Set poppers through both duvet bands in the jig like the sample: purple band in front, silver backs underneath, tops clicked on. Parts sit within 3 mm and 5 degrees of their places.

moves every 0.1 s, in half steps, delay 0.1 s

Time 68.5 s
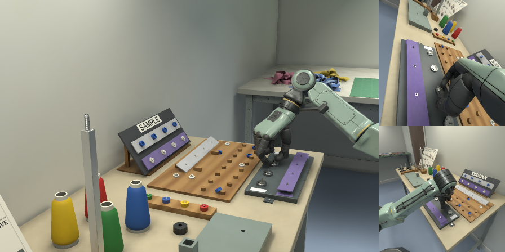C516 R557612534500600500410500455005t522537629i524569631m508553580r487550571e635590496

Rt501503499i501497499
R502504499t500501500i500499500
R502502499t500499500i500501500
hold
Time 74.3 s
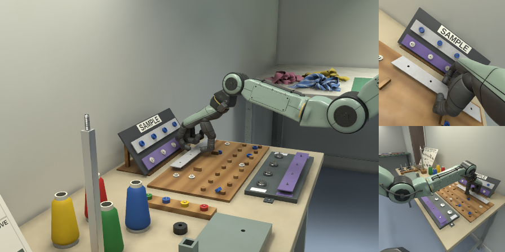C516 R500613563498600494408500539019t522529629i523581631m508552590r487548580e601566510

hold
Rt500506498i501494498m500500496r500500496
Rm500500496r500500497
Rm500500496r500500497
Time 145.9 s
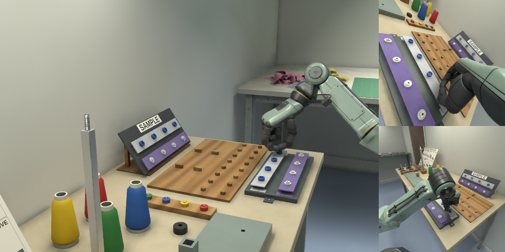C516 R562607545501600500401501490000t521548628i526561630m508554576r486551568e639591494

R480500454
R484508465t501503499i500497499m500501498r500501499
R490516476t501501500i500499500m500500501r500500501
R496522488t501500499i500500499m500499503r500499503
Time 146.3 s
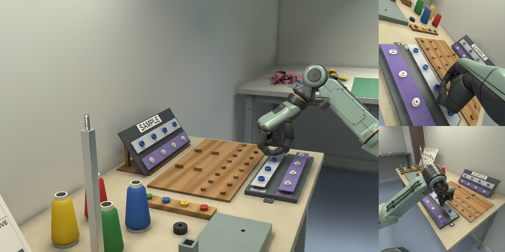C516 R558608536501600501401501489000t521548628i526561630m508554575r486552567e640592491

R498524496i500500499m500499505r500498504
R500532500t501503498i500498499m500499504r500499503
R500540500t502505499i501496500m500500501r500500501
R502538499m500501498r500501498
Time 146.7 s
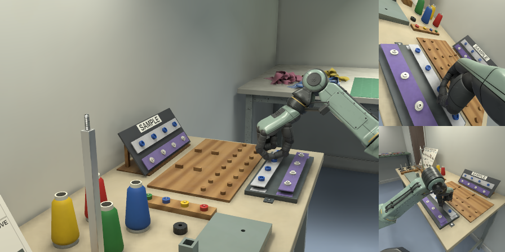C516 R557610535499600501401500490000t521547626i526561627m508553579r486550571e641592489

R502536499t502506500i500496501m500501497r500501497
R502526499
R502514499
R502500499
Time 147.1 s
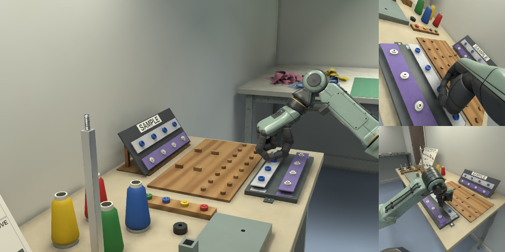C516 R557610535499600500401499490000t521547626i526560627m508554577r486551569e640593490

R501486497
R494486485m500500499r500500499
R487490471
R482496457
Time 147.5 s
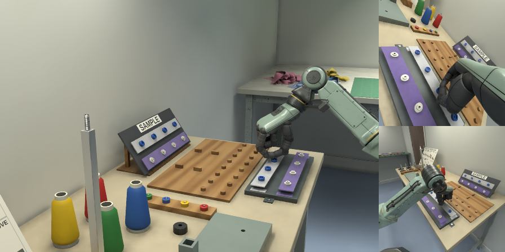C516 R556608533500600500401501489000t521547628i525561630m508554576r486551568e640593489

R476496449
R476498449
R480502454
R487508466t501504499i500498499m500501498r500501499
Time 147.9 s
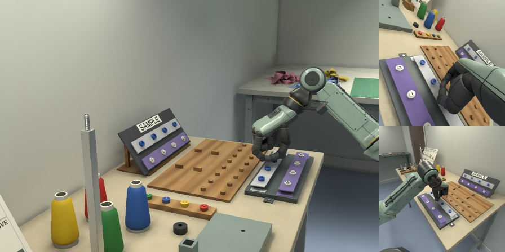C516 R552607523501600500401501489000t521547628i525561630m508554576r486551567e639593486

R491514478t501501500i500501500m500500501r500500501
R494520489m500499503r500499503
R498526496t501501499m500499505r500498504
R500532500t501502499i500499500m500499505r500499504
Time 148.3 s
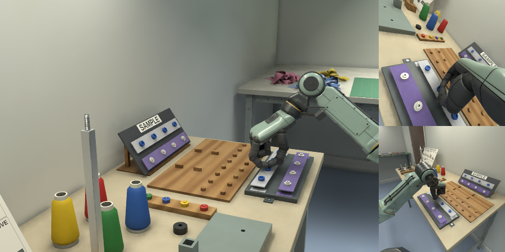C516 R549609518500600501401500490000t521547628i526561629m508553578r486551569e641594483

R502540499t502504499i501497500m500500502r500500502
Rt502505499i501496500m500500499r500501499
Rt502506500i500496501m500500497r500501497
R502526499m500500497
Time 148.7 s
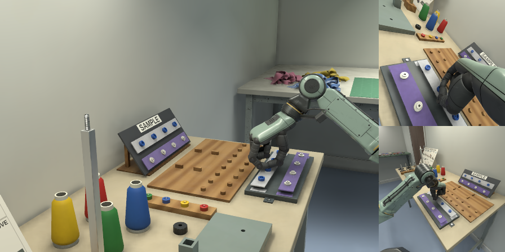C516 R549610518499600501401499490000t522547626i527561627m508553580r486551571e641594483

R504514498m500501497r500501498
R502500499
R501488497r500500499
R494486485r500500499
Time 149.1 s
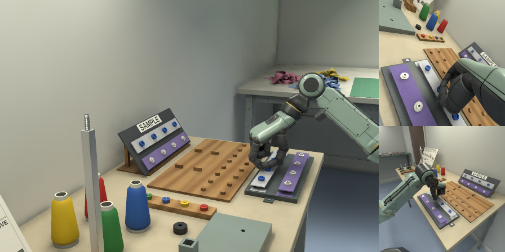C516 R549610518500600500401500490000t521547628i526561629m508554576r486552568e640594483

R489490470i501496498
R482496457
R479498450
R479498450
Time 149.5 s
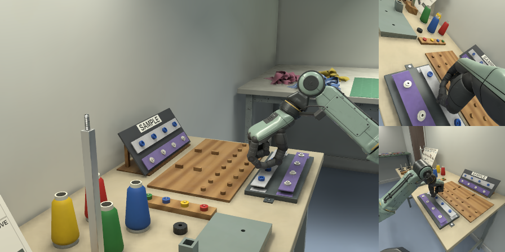C516 R547607512501600500401501489000t521547628i526561630m508554576r486552567e640594482

R480500454
R484506465
R491514478t501501500i500499500m500500499
R495520491i500500499m500500502r500499502
